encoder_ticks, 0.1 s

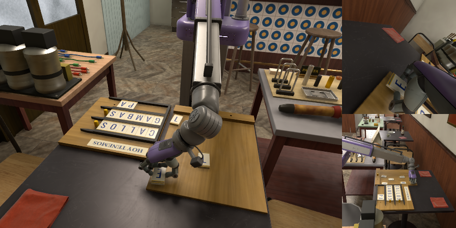R joints -10 73 287 -38 -76 100, 808 21 18, 0 0 -100, 19 -98 0, 14, tips 17 24 105, 17 73 106, 7 33 76, -8 29 69, -17 31 61. Torso joints 683. Base. Camera 1223 161 545, -80 -21 -57, -28 96 3
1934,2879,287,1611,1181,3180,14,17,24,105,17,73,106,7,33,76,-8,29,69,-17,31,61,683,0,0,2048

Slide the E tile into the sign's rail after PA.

1947,2892,265,1612,1177,3164,0,17,27,104,17,69,105,7,33,76,-8,29,68,-16,31,62,683,0,0,2048
